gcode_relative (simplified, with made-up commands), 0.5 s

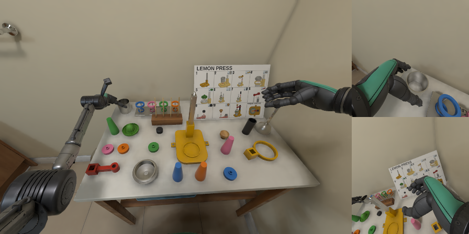R 458 -326 296, 35 75 -56, 90 -43 -1, 49, tips 15 15 124, 21 79 125, 4 79 125, -12 80 122, -27 82 109. L 772 268 76, 47 -47 -75, -71 -70 -1, 95, tips 15 9 124, 21 -101 126, 4 -102 125, -12 -103 122, -28 -100 105. Base. Camera 151 -7 523, 73 -7 -68, -8 -100 1

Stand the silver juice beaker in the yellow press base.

T1 G91 G1 X0.0 Y0.0 Z0.0 A0.0 B0.0 C0.0 S49.3
T2 G91 G1 X15.5 Y-14.7 Z-25.1 A0.0 B0.0 C0.0 S94.8
